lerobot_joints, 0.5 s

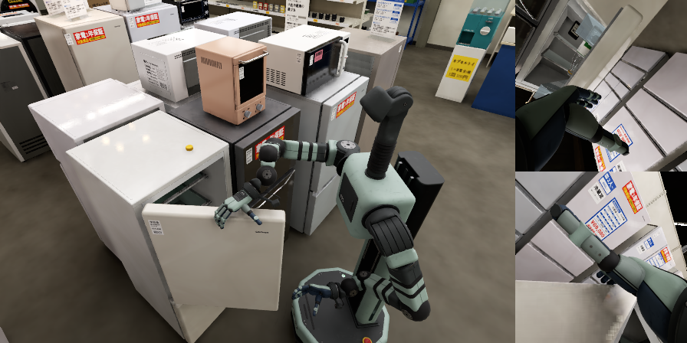R joints 93 12 118 93 70 40 -58, 564 91 1124, 38 23 -89, 77 46 45, 46, tips 104 9 31, 18 68 105, 4 68 105, -11 71 102. L joints -26 24 122 99 -71 -19 110, 299 199 738, 74 67 -1, -67 74 -1, 81, tips 13 10 103, 18 -89 104, 4 -88 105, -11 -89 102. Torso joints 716. Camera 530 738 1870, -7 -77 -63, -99 10 0
{"right_j1.pos": 93.2, "right_j2.pos": 11.8, "right_j3.pos": 118.2, "right_j4.pos": 93.2, "right_j5.pos": 69.5, "right_j6.pos": 40.4, "right_j7.pos": -57.6, "right_grip.pos": 57, "right_thumb_x.pos": 103.6, "right_thumb_y.pos": 9.1, "right_thumb_z.pos": 31.0, "right_index_x.pos": 18.0, "right_index_y.pos": 67.8, "right_index_z.pos": 104.9, "right_middle_x.pos": 3.6, "right_middle_y.pos": 67.5, "right_middle_z.pos": 105.2, "right_ring_x.pos": -10.9, "right_ring_y.pos": 70.7, "right_ring_z.pos": 102.2, "left_j1.pos": -26.5, "left_j2.pos": 24.4, "left_j3.pos": 122.3, "left_j4.pos": 99.2, "left_j5.pos": -71.1, "left_j6.pos": -18.8, "left_j7.pos": 110.5, "left_grip.pos": 100, "left_thumb_x.pos": 12.6, "left_thumb_y.pos": 10.0, "left_thumb_z.pos": 103.4, "left_index_x.pos": 17.5, "left_index_y.pos": -88.6, "left_index_z.pos": 104.4, "left_middle_x.pos": 3.6, "left_middle_y.pos": -88.2, "left_middle_z.pos": 105.5, "left_ring_x.pos": -10.6, "left_ring_y.pos": -89.3, "left_ring_z.pos": 102.1, "t1.pos": 715.6}

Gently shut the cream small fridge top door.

{"right_j1.pos": 96.9, "right_j2.pos": 26.4, "right_j3.pos": 114.4, "right_j4.pos": 105.9, "right_j5.pos": 70.3, "right_j6.pos": 33.6, "right_j7.pos": -50.2, "right_grip.pos": 56, "right_thumb_x.pos": 104.0, "right_thumb_y.pos": 8.7, "right_thumb_z.pos": 31.2, "right_index_x.pos": 18.3, "right_index_y.pos": 67.2, "right_index_z.pos": 104.6, "right_middle_x.pos": 3.6, "right_middle_y.pos": 67.4, "right_middle_z.pos": 105.2, "right_ring_x.pos": -10.1, "right_ring_y.pos": 68.1, "right_ring_z.pos": 101.9, "left_j1.pos": -26.4, "left_j2.pos": 24.4, "left_j3.pos": 122.3, "left_j4.pos": 99.2, "left_j5.pos": -71.1, "left_j6.pos": -18.8, "left_j7.pos": 110.4, "left_grip.pos": 100, "left_thumb_x.pos": 12.7, "left_thumb_y.pos": 10.5, "left_thumb_z.pos": 103.3, "left_index_x.pos": 17.5, "left_index_y.pos": -88.7, "left_index_z.pos": 104.6, "left_middle_x.pos": 3.7, "left_middle_y.pos": -88.4, "left_middle_z.pos": 105.4, "left_ring_x.pos": -10.6, "left_ring_y.pos": -89.5, "left_ring_z.pos": 101.7, "t1.pos": 715.4}
